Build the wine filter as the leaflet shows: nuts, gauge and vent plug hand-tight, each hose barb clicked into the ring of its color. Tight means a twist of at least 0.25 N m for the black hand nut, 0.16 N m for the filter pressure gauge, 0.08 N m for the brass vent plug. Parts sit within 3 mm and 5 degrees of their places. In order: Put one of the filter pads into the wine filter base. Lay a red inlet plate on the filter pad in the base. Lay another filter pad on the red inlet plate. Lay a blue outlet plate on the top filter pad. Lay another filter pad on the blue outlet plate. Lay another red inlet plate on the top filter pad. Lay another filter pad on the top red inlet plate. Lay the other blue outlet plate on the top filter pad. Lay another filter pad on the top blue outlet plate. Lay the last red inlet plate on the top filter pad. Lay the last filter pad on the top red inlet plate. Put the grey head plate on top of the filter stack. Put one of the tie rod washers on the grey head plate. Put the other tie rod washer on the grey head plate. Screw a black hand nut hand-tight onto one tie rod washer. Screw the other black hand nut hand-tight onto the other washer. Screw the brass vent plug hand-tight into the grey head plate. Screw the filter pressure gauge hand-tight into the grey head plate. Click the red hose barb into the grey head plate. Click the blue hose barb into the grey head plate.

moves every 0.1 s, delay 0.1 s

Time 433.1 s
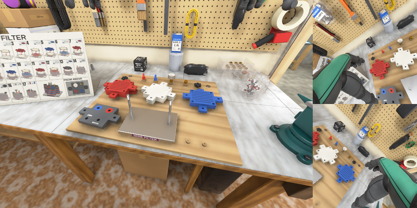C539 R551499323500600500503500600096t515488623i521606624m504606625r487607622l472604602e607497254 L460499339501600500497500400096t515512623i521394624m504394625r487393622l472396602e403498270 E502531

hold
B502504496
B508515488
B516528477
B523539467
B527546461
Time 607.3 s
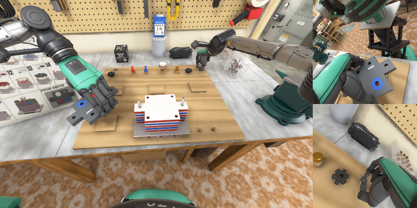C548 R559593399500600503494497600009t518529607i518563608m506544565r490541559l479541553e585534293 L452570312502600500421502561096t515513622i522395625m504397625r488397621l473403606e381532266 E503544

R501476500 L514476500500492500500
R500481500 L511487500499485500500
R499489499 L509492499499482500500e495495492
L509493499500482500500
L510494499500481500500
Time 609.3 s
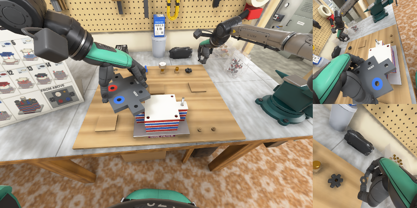C548 R559584399500600503494497600009t518529607i518563608m506545565r490542558l479541553e586529292 L480558312503600498418502443096t515512623i522395624m503397625r488397621l473403606e381524265 E503544

L515499499500481499500
R500499499 L515499499500481499500
L516498500500481499500
L516499499500481500500
L515499499500481500500
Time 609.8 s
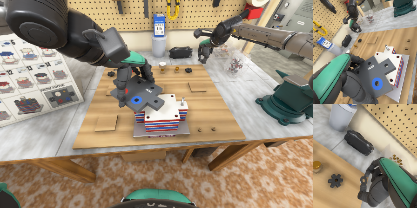C549 R559583399500600503494497600009t518529607i518563608m506545565r490542558l479541553e586529292 L489558311505600499442502418096t515512623i522395624m503397625r488397621l473403606e387518272 E503544

L515499500500482499500
L515499500500482499500
L515499499500481499500
L515498499500481500500e529481517
L515498499500481500500e531480515
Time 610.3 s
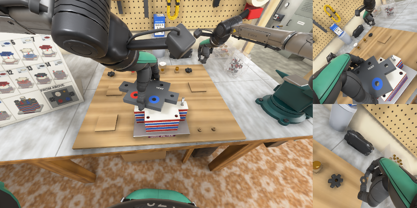C549 R559583399500600503494497600009t518529607i518563608m506545565r490542558l479541553e586529292 L497558311506600501474502404096t515512623i522395624m503397625r488397621l473403606e399510282 E503544

L515499499500481499500
L515500499500483499500
L512502500500486500500
L507504500500491500500
L503503499500496500500
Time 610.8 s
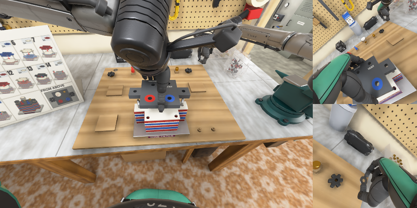C548 R559584399500600503494497600009t518529607i518563608m506545565r490542558l479541553e586529292 L504559311506600502504502400096t515512623i522395624m503397625r488397621l473403606e415503290 E503544

hold
hold
hold
R504494496 L501502500500500499500m501505501r500505501
R509487492 L502505500
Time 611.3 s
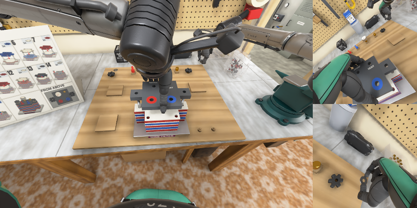C548 R559583399500600503494497600009t518529607i518563608m506545565r490542558l479541553e586529292 L505560311507600502506502400096t515512623i522395624m503397625r488397621l473403606e417502291 E503544

R515477487
R518470483 L501500499
R520467481
R520469481
R516475486
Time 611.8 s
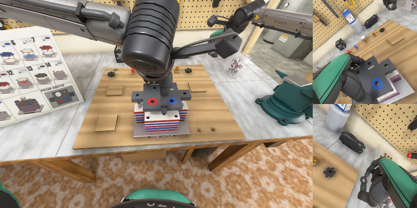C548 R567570391500600504494496600009t518529607i518563608m506545565r490542558l479541553e596523285 L505561311507600502506502400096t515512623i522395625m504397625r487397621l473403606e417503291 E503544

R511483491e508490491
R505491495
Rt499503497i501495498r500501499 L500499500
hold
hold
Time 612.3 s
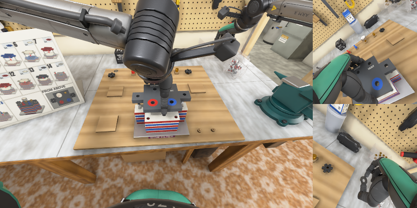C548 R572565388500600503494496600009t517530607i518563608m506545565r490542558l479541553e601520281 L505562312507600502506502400096t515512623i522395625m504397625r487397621l473403606e418504292 E503544

L500501500
L499504500501499499500
L499506499
L500505499500500500500
L500503500
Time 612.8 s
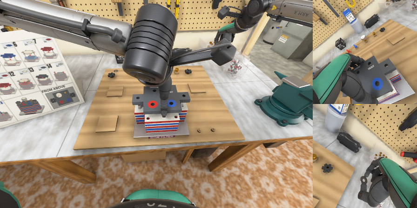C548 R572565388500600503494497600009t517530606i518563609m506545565r490542557l479541553e601520281 L505565312508600503507502400096t515512623i522395625m504397625r487397621l473403606e418504292 E503544

L500500500
hold
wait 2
L500503499
L500508499
L500510499
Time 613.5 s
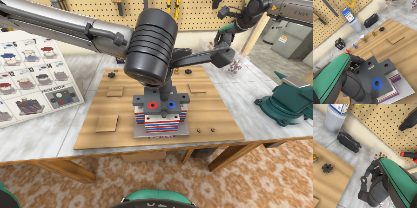C548 R571565388500600503494497600009t517530606i518563609m506545565r490542557l479541553e601520281 L505566312508600503506502400096t515512623i522395625m504397625r487397621l473403606e418505293 E503544

L500511500t498493501i500507502m500503500
L500511500t499498501i500502501m500501500r500502500l500499500
L500509499500500499500t500501500i500499500m500499500r500499500
Li500497499m500498500r500498500
Lt501500500i500497499m500497500r500497500l500498499
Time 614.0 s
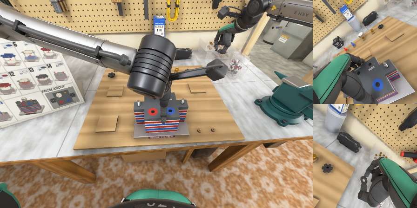C548 R571565388500600503494497600009t517530606i518563609m506545565r490542557l479541553e601520281 L505571311508600503506502400096t514515622i521396625m504396625r487397621l473403606e419508294 E503544

L500501500t500501500i500497499m500497500r500497500l500498499
Lt500505498i500495497m500495498r500495498l500495497
Lt500509495i500490494m500491494r500491496l500488492
Lt500506496i500494496m500494496r500493496
Li500496497l499492495
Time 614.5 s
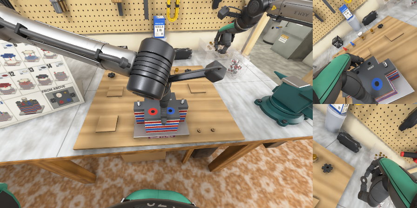C548 R571565388500600503494497600009t517530606i518563609m506545565r490542557l479541553e601520281 L505572311509600502506502400096t515520620i521390623m504389623r487389619l473396602e418508294 E503544

Lt500499500i500498498
Li500497498
Lt500499500i500497497
Li500496497
Lt500499500
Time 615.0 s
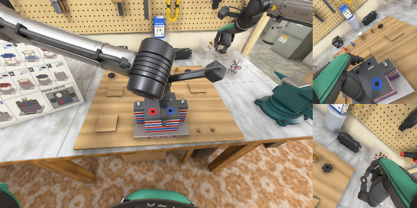C548 R572565388500600503494497600009t517530606i518563609m506545565r490542557l479541553e601520281 L505572311509600503506502400096t515521618i521388622m504386621r487385617l472388597e418508294 E503544

R499499499 L500498500
R496499494 L499492500
R491499487 L498485502500499500500
R485499478 L493478508500497500500
R480499470t499502499i501494497 L487476517500496501500e489493490
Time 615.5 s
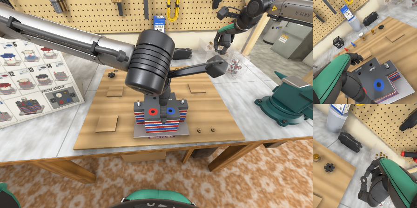C548 R570565385500600503494497600009t517530606i518563609m506545565r490542557l479541553e602520280 L505569312509600502507502400096t515520618i521386619m504386621r487385617l472388597e418507293 E503544

R475499463e515494483 L479485529500493501500e485497490
R472500459 L472496538500490501500
R470498458 L469500542500489501500
R470500457 L469502542500489502500
R471499457 L469502542500489502500
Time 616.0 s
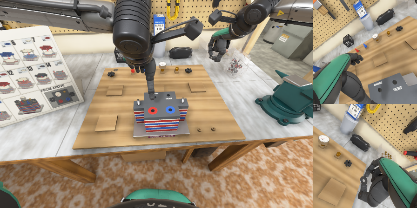C548 R557563366500600504494496600009t517530607i518563608m506545565r490542557l479541553e610516271 L493562328507600503521502402096t515520618i521386619m504386621r487385617l472388597e410507289 E503544

R471500457 L470502542500489501500e494504498
R471499457 L470502542500489501500
R471499457e500491495 L469501542501489501500
R471500457 L469502542501489502500
R470500457 L470502543501489502500
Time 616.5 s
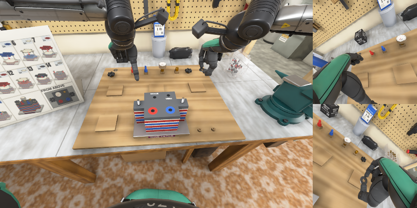C548 R541563343500600505494495600009t517530607i518563608m506545565r490542557l479541553e613514266 L476563351504600503540501409096t515520618i521386619m504386621r487385617l472388597e407510289 E503544

R470499457 L470502543500489501500e508502506
R471499458 L470502542500489501500
R474499462 L470501542501489501500
R477500467 L470502542500489501500
R484502477 L470501543500489501500
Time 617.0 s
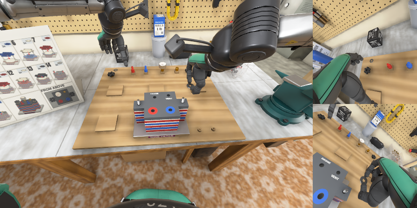C548 R526563320500600504494496600009t517530607i518563608m506545565r490542557l479541553e610509267 L460564374501600503558502419096t515520618i521386619m504386621r487385617l472388597e411513292 E503544

R491505487 L471501542501489502500
R496504494t500501499 L474501539501490502500
R499501498499500500500t500500499i501496498m500500501r500500501 L478501534501492501500
Rm500500502r500499502l500500501 L484500526501494501500
Rl500499502 L489500517501496501500
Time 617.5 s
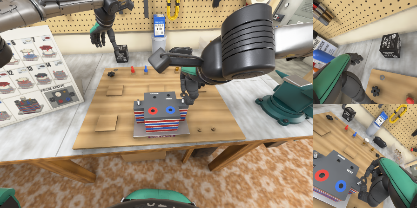C548 R521564313500600503494497600009t517529607i518562608m506545565r490542558l479541553e607507270 L444565395499600501572502431096t515520618i521386619m504386621r487385617l472388597e424518299 E503544

Rm500499502 L495499508501498501500
hold
hold
hold
hold
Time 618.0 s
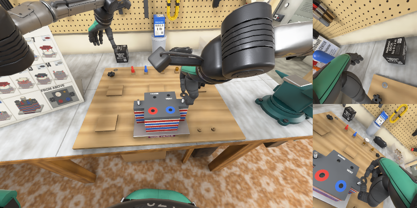C548 R521564313500600503494497600009t517529607i519562608m506543567r490541560l478540554e607507270 L441565399498600502575503434096t515520618i521386619m504386621r487385617l472388597e430520301 E503544

hold
Li499501500m500501500
Lt500498502i498503502m500516502r500509502l500501501
L500500500t500495503i496505503m501546492r500539501l502522509
Lt500493504i495507503m502561469r502566478l505555504
Lt500494503i496506502m502548456r503560454l507568475
Lm502523465r500532452l505545455
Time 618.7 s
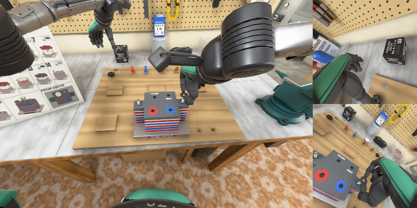C548 R521564313500600503494497600009t517529607i519562608m506543567r490541560l478540554e607507270 L441566400498600502575503434089t515516621i517391622m504434611r490428615l474416607e430520301 E503544

Lr501508475l501515463
Li500500501m500502494l500500483
Lr500500498l501500495
Lr500500496l501500497
Lr500500498
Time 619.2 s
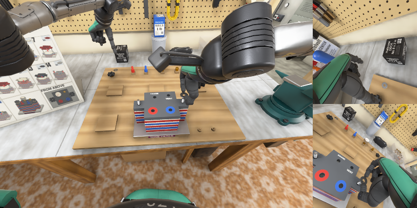C548 R521564313500600503494497600009t517529607i519562608m506543567r490541560l478540554e607507270 L441566400498600502575503434073t515513623i515394623m506457575r490460570l478461561e430520301 E503544

R500501500 Lr500500498
R500503500
R500504499
R500505499501500500500
R501506500
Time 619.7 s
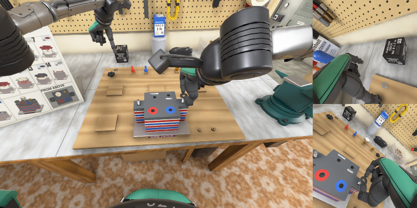C548 R521565313500600503494497600009t517529607i519562608m506543567r490541560l478540554e607508270 L441566400498600502575503434072t515513623i515394624m506457575r490460567l479461559e430520301 E503544

R501506500
R500505500e499498500
R500505500
hold
hold
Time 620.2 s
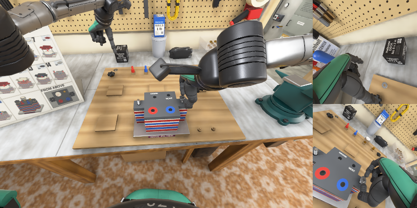C548 R521568313500600504494496600009t517529607i519562608m506543567r490541560l478540554e607508270 L441565400498600502575503434072t515513623i515394624m506457575r490460566l479461559e430520302 E503544

R500499500
Rt501502498i500497499m500500501r500500501
hold
hold
hold
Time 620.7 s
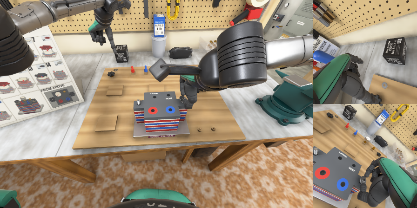C548 R521568313500600504494496600009t518529606i518562608m506543568r490541560l478540555e607508270 L441565400498600502575503434072t515513623i515394624m506457575r490460566l479461559e430520301 E503544

hold
hold
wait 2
R500503501 L500493501t501496501i500510502
R501506501t499501499i500498499 L500491501t500491502i500515502e504492500
R502507501t500501500i500499500 L501507500t500489501i500516497e501500501
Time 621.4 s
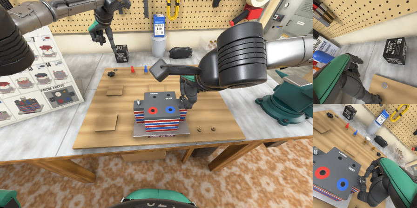C548 R522569313500600504494496600009t518529606i518562608m506543568r490541560l478540555e607508270 L441564400498600502575503434070t515512623i515397624m506457575r490460566l479461559e430520302 E503544

R502507501500500499500t500499500i500501500 L501529501t500488500i500512491e497510501
R501505501t500498500i500502500 L500545501t500489495i500511484
Rt500497500i500503500 L500546501t500489489i501510486
Rt500497500i500503500 L500529500t500488483i501510492
Rt499494500i499507500m500500501r500500501l500500501 Lt501490487i501503498
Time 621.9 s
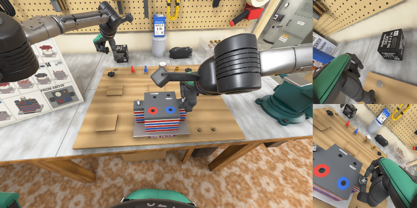C549 R522571314501600504494496600012t518527606i518564608m506543568r490541560l478540555e607509271 L442579400498600502575503434038t515492620i516422610m506457575r490460566l479461559e430525302 E503544

Rt499492502i499508500m500500503r500500502l500500502 L500499500t500492494i500501500
Rt499494500m500500504 Lt500499501i501504499m500500499r500499499
Rt499497500i499502500m500500504r500500502l500500502 L500500500t500498499i500502500m500499500r500499500
Rt500501499r500500502 Li500501499
Rt500503500m500500502r500500502l501500502 Lt500495497i500502499m500500498r500500498l500500499
